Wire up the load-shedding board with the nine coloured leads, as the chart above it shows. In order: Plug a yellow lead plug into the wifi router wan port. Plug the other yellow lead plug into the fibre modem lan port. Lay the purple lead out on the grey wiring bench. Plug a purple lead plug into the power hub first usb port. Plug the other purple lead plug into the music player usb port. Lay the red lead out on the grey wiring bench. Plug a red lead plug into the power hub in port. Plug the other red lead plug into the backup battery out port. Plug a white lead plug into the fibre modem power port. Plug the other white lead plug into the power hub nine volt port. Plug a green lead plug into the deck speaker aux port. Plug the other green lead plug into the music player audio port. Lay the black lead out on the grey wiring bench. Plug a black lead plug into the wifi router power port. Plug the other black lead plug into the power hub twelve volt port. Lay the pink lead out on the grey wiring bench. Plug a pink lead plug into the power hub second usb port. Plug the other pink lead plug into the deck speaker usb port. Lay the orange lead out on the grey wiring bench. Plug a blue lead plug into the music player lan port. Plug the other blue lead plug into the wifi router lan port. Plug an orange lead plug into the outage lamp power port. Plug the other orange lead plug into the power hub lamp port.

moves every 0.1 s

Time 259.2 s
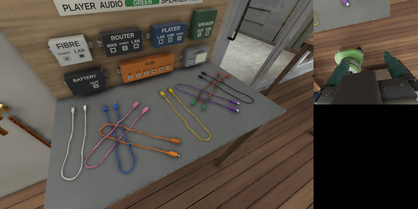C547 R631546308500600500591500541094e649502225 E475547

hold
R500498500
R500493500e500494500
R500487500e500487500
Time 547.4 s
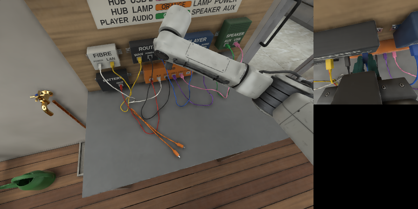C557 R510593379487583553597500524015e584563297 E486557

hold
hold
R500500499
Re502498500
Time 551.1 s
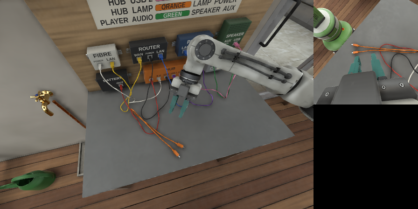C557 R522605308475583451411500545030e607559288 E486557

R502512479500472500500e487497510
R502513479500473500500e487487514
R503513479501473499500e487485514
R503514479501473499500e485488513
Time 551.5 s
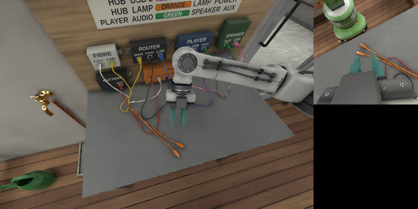C557 R524611298499584445400500502030e601555293 E486557

R503516478500472500500e483486514
R503518478500472500500e483491512
R503519478500473500500e482501508
R502523477500473500500e481504507
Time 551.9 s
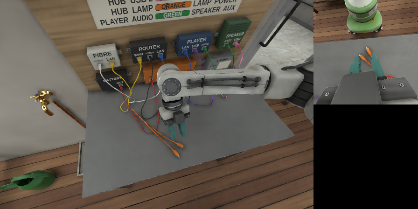C557 R525618288521584449408500462030e594553297 E486557

R502526479500474500500e479496510
R502527484500479500500e479497509
R502524490500486500500
R501515495
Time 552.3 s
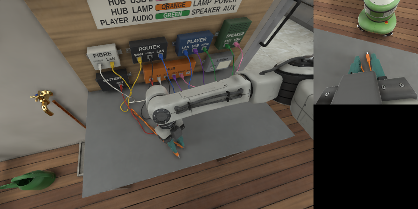C557 R526628282535583457422500437030e586553300 E486557

R500505498501498501500
hold
R500500500
hold
hold
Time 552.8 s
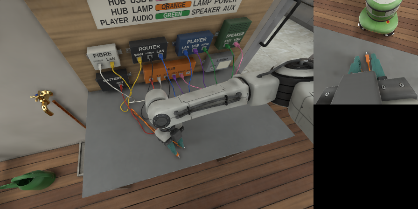C557 R526631281536584459425500434030e586554300 E486557

R500509500500500500490
R500519500
R500524500
R500525500
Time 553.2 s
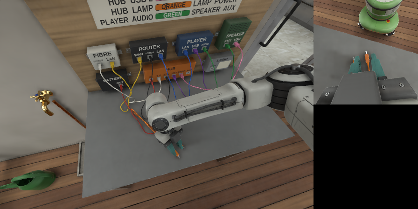C557 R526637281536584459425500434030e585557299 E486557

R500522500
R500517500500500500500
R500509500
hold
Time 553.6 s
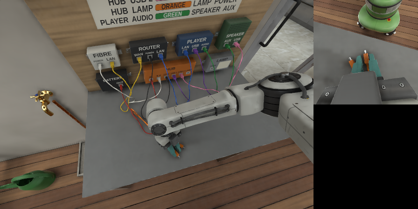C557 R526644281536584459425500434020e583562298 E486557

R500500500
R500500500500500500480
hold
hold
hold
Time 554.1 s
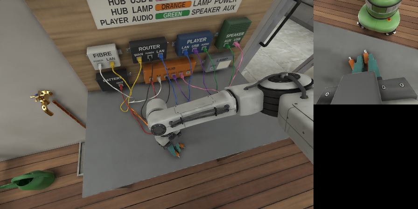C557 R526645281536584459425500434012e583562298 E486557

hold
hold
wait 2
R503485503
R507470507500503500500e513480504
